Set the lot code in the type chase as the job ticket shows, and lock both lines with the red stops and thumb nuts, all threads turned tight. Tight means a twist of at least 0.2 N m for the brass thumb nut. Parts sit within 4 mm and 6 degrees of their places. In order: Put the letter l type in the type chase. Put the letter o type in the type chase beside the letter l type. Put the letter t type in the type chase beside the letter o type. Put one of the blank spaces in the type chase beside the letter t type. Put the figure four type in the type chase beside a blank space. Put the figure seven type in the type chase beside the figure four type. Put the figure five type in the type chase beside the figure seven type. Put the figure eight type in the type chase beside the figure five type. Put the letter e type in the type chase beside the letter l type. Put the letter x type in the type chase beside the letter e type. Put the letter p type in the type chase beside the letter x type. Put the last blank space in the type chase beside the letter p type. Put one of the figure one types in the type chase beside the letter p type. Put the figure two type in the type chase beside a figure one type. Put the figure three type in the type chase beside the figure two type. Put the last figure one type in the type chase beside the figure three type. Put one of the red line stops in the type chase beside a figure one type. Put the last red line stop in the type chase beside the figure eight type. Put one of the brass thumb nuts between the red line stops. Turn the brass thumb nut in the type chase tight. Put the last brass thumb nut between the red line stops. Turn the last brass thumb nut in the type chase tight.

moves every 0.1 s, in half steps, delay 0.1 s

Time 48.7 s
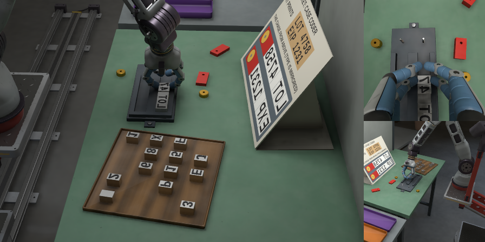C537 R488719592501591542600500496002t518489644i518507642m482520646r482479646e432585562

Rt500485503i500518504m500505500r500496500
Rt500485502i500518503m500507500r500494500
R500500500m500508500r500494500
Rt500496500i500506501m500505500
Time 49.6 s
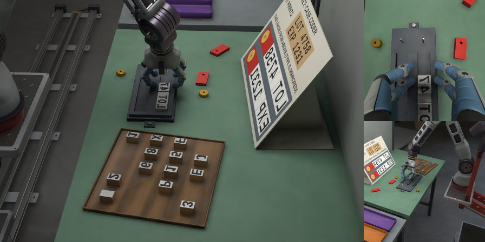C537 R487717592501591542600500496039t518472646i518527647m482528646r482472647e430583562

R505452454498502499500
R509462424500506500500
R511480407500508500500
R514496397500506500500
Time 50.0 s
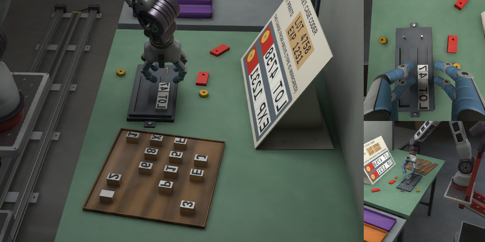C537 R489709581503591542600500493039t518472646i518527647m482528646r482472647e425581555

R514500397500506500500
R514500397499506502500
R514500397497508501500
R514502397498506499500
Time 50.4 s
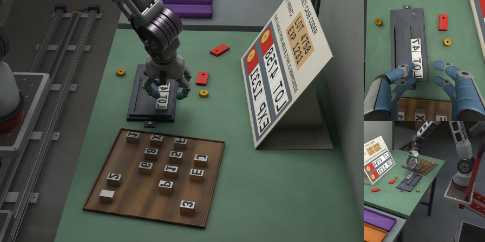C537 R492708560504590542599500489039t518472646i518527647m482528646r482472647e426582546

R514500397498506499500
R514500397500506500500
R513500399500508500500
R512508401499508502500
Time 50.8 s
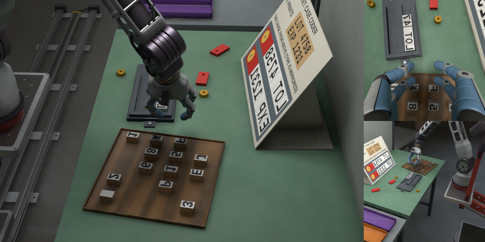C537 R495708538507590542599500484039t518472646i518527647m482528646r482472647e428585536

R511520407499506502500
R510534431
R505540464498502499500
R503532490
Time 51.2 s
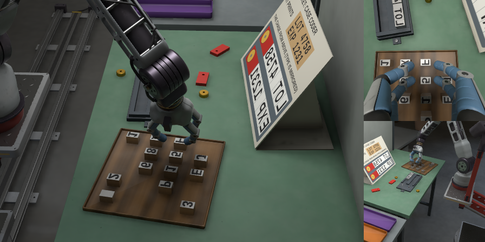C537 R497713522508590542598501481039t518472646i518527647m482528646r482472647e433591527

hold
hold
hold
R500502500
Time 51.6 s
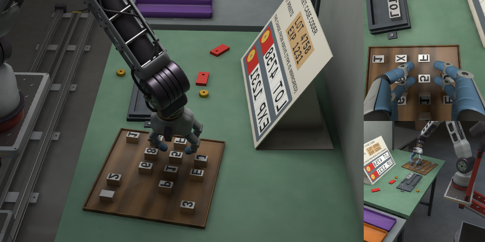C537 R497716521508591541598500480039t518472646i518527647m482528646r482472647e434592527

R499514502t500503500i500496500m500496500r500504500
R497526501t500507500i500493500m500493500r500507500
R497524501t500509500i500490500m500490500r500510500
R500512500t500502500i500498500m500499500r500502500
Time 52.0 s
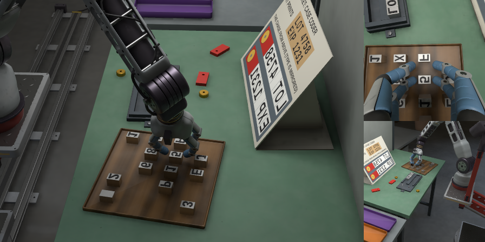C537 R497720521508591541598500480027t518478646i518522647m482522647r482478647e435593526

R500504500t500503499i500494498m500494498r500506498
R500498500t500505498i500491496m500489496r500511496
R500480500t500508498i500488496m500487496r500513496
R500458504
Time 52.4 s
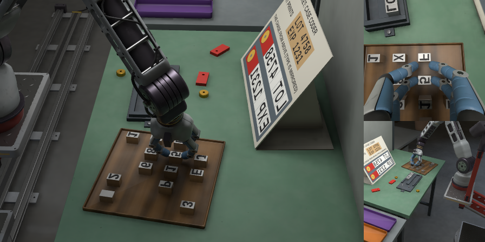C537 R497719521508591541598500480012t518484645i518513644m482521646r482479646e435593526

R497436523i500496499r500512496
R495428549501498503500t500500499m500488496
R493448581500496504500r500512496
R491478603501492507500
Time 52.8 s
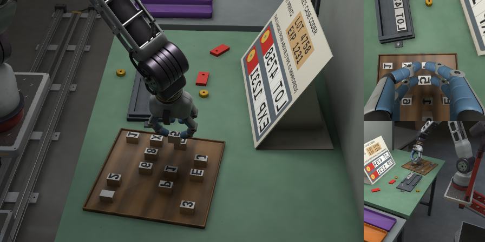C537 R496707531506591541598501482006t518486644i518509643m482521646r482479646e428586534

R490494614501492507500
R489498615502492505500
R488500617502494505500
R489500615503494508500
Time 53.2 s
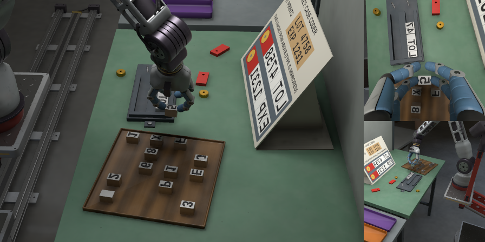C537 R493706554500591542599506487006t518486643i518509643m482521646r482479646e427583545

R489500615503492508500
R489500615502492505500
R489500615502494505500
R489502615504494506500
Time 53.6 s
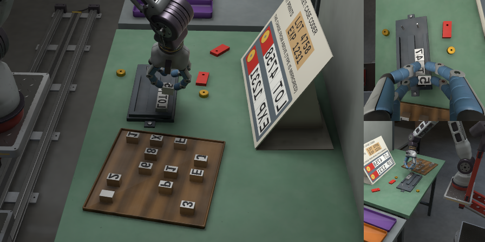C537 R491706578493591542599511492006t518486643i518509643m482521646r482479646e428582556

R490514609504494506500
R491528598502494505500
R494540560
R497544523
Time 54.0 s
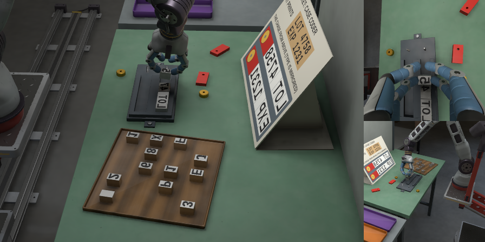C537 R489711598488590542599515496006t518486643i518509643m482521646r482479646e432585564

R499530502
R500512500
hold
hold
hold
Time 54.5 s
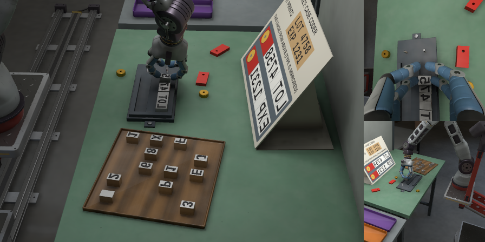C537 R489715598489590543599515496006t518486643i518509643m482521646r482479646e434586564

hold
R500502500
R500506500500498500500
R500508500
R504508500
R503506499499500497500
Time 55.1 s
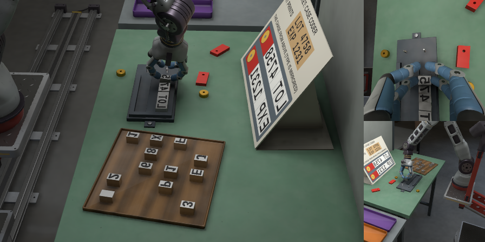C537 R489716598488590542599515496006t518486643i518509643m482521646r482479646e435587564

R498508499501500489500
R494506499500500482500
R493508496499500479500
R493508496500500482500
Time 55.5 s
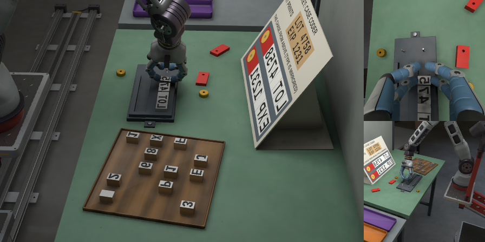C537 R488718598496590542600506496006t518486643i518509643m482520646r482479646e433585564

hold
R498502499499500497500
R498502499498500499500
hold
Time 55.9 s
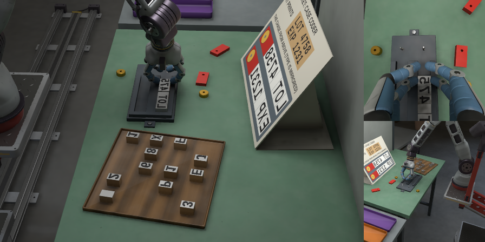C537 R488718597501591542600500496006t518486643i518509643m482520646r482479646e432585564

R500500500
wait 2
Rt500499501i500502501m500491497r500510497
Rt500493502i500509502m500498499r500503499
Rt500488503i500516504m500505501r500496501
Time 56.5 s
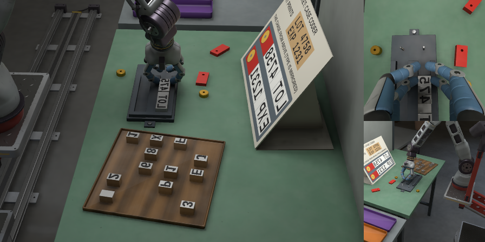C537 R488718597502591542600500496010t518484644i518511643m482521646r482479646e431585564

Rt500488503i500517504m500507501r500494501
Ri500512502m500507501r500493501
Rt500497500m500504500r500495500
Rr500498500
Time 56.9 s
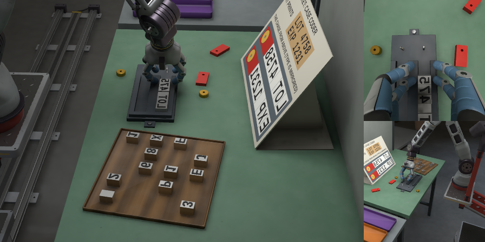C537 R488718597502591542600500496038t518473647i518527647m482528647r482473647e431585564

hold
R500490500
R500472500
R498456481
R496450451500502500500
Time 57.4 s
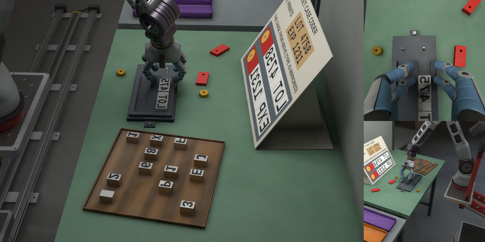C537 R488716597502591542600500496039t518473646i518528647m482528646r482472647e430584564

R493462420500506500500
R492482404500508500500
R491496397499506502500
R491500393499506502500
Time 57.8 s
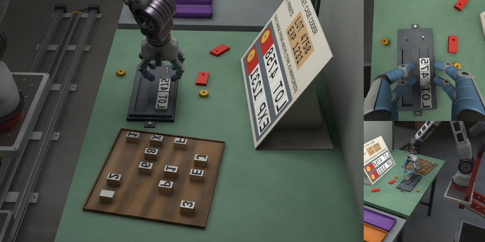C537 R486709580504591542600500492039t518473646i518528647m482528646r482472647e422580555

R491500393500506500500
R493502394500506500500
R492500395497506501500
R492500395497508501500
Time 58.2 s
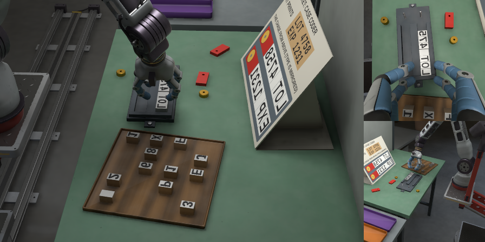C537 R485708558505590543599500488039t518473646i518528647m482528646r482472647e421580546

R490500396500508500500
R490502394500506500500
R491508397497506501500
R493520402497506501500
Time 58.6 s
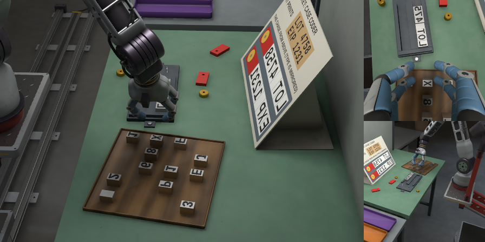C537 R483708536507590542599500483039t518473646i518528647m482528646r482472647e421582536

R494530428500504500500
R497538462500502500500
R500532491
R500516500
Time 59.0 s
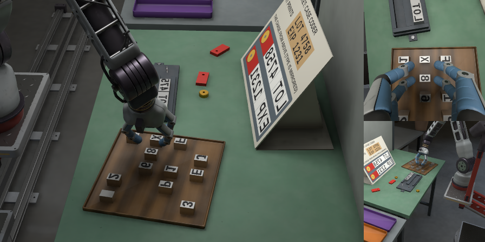C537 R482715524508590542598500481039t518473646i518528647m482528646r482472647e425586529

hold
hold
R502502501r500501500
R502514501t500503500i500496500m500497500r500504500
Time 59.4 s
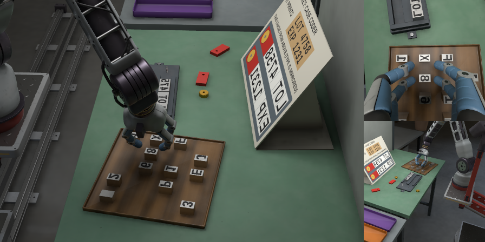C537 R482716524508591542598500481039t518473646i518528647m482528646r482472647e425586529

R503526499t500507500i500493500m500493500r500508500
R500524500t500510500i500490500m500490500r500510500
R500514500t500501500i500498500m500498500r500503500
R500506500t500503499i500493498m500494498r500507498
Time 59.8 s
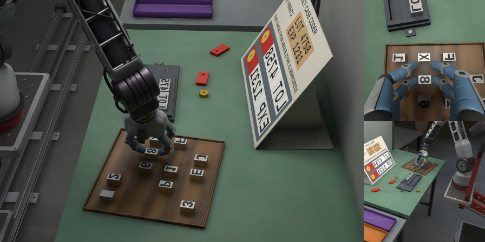C537 R482720524508591542598500481023t518481646i518520647m482522647r482479647e428588527

R500500500t500505498i500490496m500489496r500512496
R500482500t500508497i500488496m500487496r500514495
R501462503i500492497
R501440516
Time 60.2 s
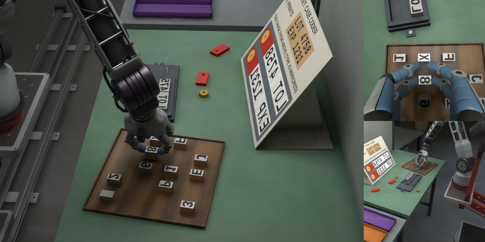C537 R482717524508591541598500481007t518486644i518510643m482522646r482480646e426586529

R502430537i500499500r500512496
R505446565501498503500
R510474590501494507500
R510492604501492507500
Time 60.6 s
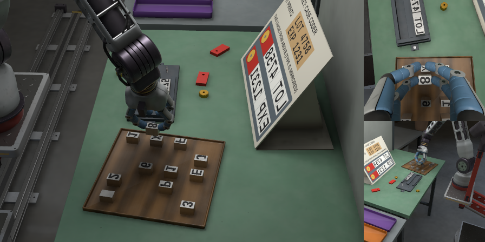C537 R484706536506591541598502482006t518487643i518509643m482522646r482480646e420581538

R509496607501492507500
R509500607502494505500
R511502606502494505500
R510500606502494505500
